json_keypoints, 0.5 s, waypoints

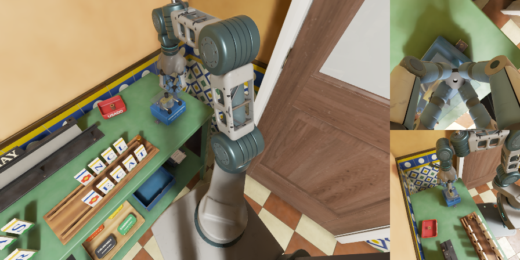R 556 -113 117, 0 0 -100, -97 -24 0, 19, tips 0 -19 157, 20 0 157, 0 19 156, -19 0 157. Base. Camera 2 125 637, 50 -31 -81, -52 -85 0
{"arm": {"points": [556.3, -113.8, 237.0, 575.2, -108.6, 117.0, 536.8, -117.9, 117.0], "thumb": [0.0, -19.1, 156.9], "index": [19.9, 0.0, 156.7], "middle": [0.0, 19.4, 156.4], "ring": [-18.7, 0.0, 156.9]}, "base": [0.0, 0.0, 0.000]}

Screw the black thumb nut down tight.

{"arm": {"points": [556.6, -113.7, 237.8, 576.7, -97.5, 117.8, 535.6, -129.1, 117.8], "thumb": [0.0, -26.7, 156.7], "index": [27.5, 0.0, 156.5], "middle": [0.0, 26.6, 156.0], "ring": [-26.9, 0.0, 156.6]}}
